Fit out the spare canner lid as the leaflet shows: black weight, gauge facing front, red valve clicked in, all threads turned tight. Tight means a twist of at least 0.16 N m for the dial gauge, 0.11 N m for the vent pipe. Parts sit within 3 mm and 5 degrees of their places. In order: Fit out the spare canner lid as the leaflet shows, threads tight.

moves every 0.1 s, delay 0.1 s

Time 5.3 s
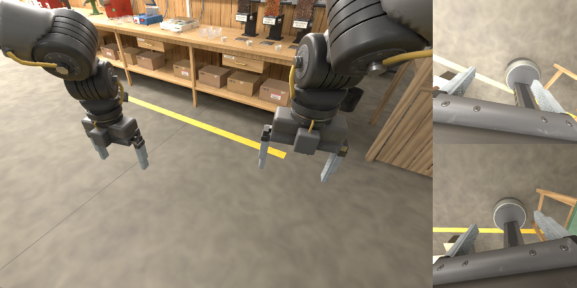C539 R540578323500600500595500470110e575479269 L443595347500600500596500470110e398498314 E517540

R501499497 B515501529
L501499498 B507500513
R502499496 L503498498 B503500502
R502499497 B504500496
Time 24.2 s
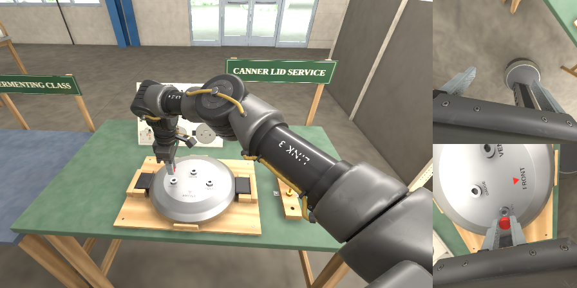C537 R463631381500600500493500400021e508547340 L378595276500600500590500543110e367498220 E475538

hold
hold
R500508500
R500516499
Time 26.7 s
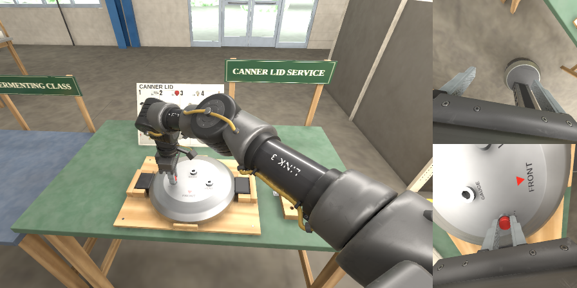C537 R463643382500600501493501400021e505556339 L378595276500600501590500543110e366498221 E475538

R500498499
hold
hold
hold
R500497499500500500519
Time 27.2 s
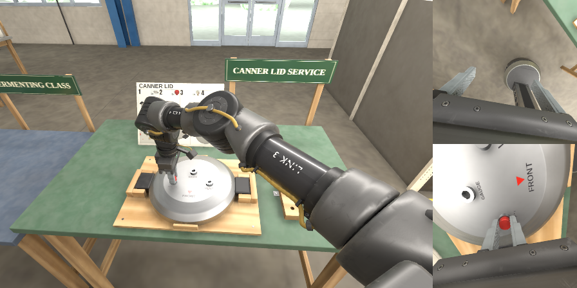C538 R463643381500600500493500400021e506555339 L378595276500600500590500543110e366498220 E475538

hold
hold
hold
hold
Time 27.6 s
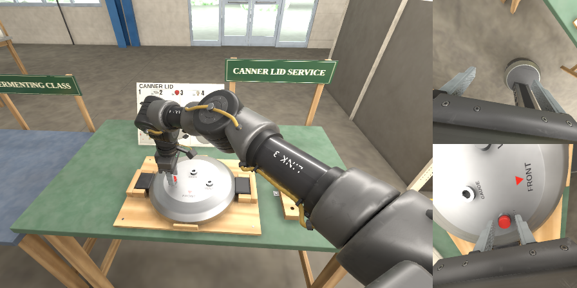C537 R463642381500600500493500400040e506555339 L378595276500600500590500543110e366498220 E475538

R501501501
R501494501
R500482500
R507468500500500500510
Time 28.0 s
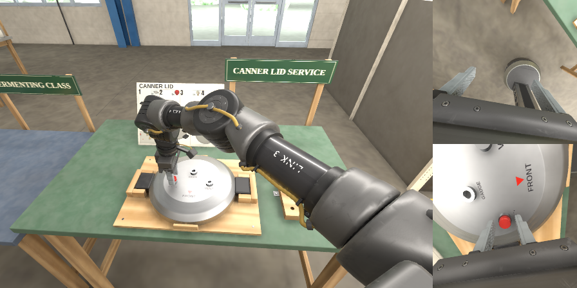C538 R463641381500600500493500400040e506555339 L378595276500600500590500543110e366498220 E475538

R520459501
R540463504
R558478507
R571493508
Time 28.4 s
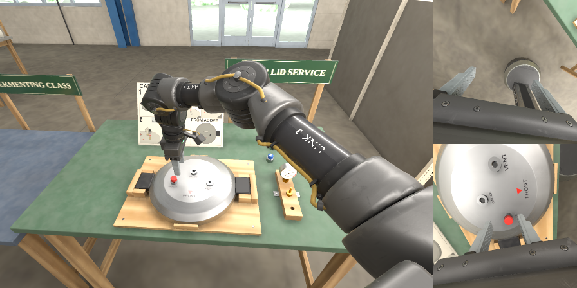C537 R473627382500600501493501400050e517543345 L378596276500600500590500543110e367498221 E475538

R576500508
R575501508
R575501508
R574500507499499500500
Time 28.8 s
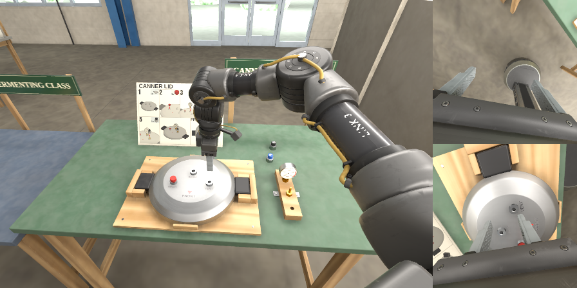C538 R504627386500600501493501400050e552538354 L378595276500600500590500543110e366498220 E475538

R575501507e564494498
R575501508
R575501508
R575501508
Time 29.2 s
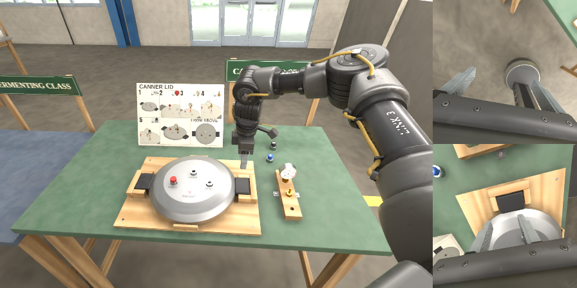C538 R529628389500600500494500400050e571537353 L378596276500600500590500543110e366499220 E475538

R574501508
R569500507
R561501506
R550500505
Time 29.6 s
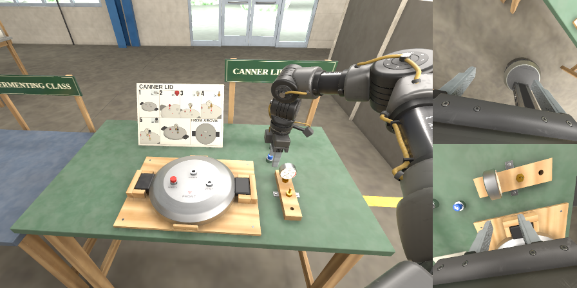C538 R556628392500600500494500400050e591538348 L378596276500600500590500543110e366499220 E475538

R538500504
R525500502
R512500501
hold
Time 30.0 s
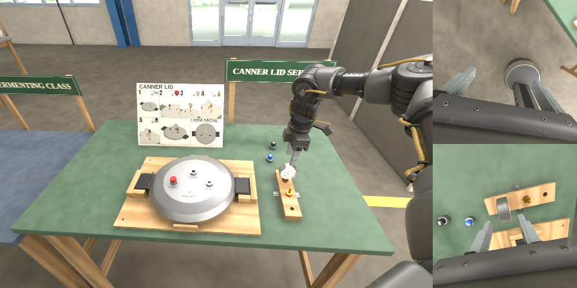C538 R570628393500600500494500400050e600539344 L378596276500600500590500543110e366499220 E475538

hold
hold
R500508500
R500518500
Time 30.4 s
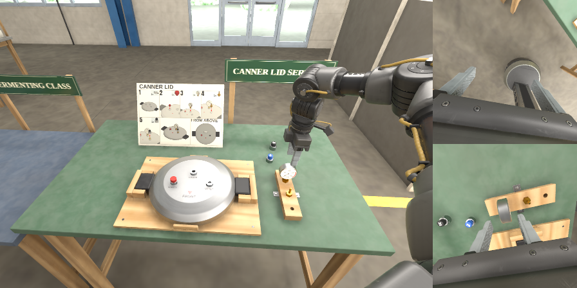C538 R570629393500600500494500400050e600539344 L378596276500600500590500543110e366498221 E475538

R500528500
R500531500500500500492
R500529500
R500524500
